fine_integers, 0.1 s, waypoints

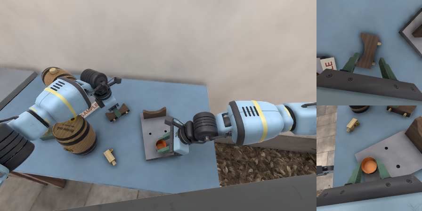R 405 -51 55, 13 62 -77, 98 -20 1, 41. L 616 149 45, 7 -13 -99, -85 -53 1, 60. Base. Camera 168 -9 593, 63 -8 -77, -12 -99 0
40523,-5106,5463,-20218,-16595,-7313,4084,61630,14945,4525,26740,-14837,1922,5957,0,0,0

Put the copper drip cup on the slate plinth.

40556,-5197,4419,-20355,-16569,-7283,3705,61611,14876,4578,26699,-14852,1935,5957,5,-48,-1
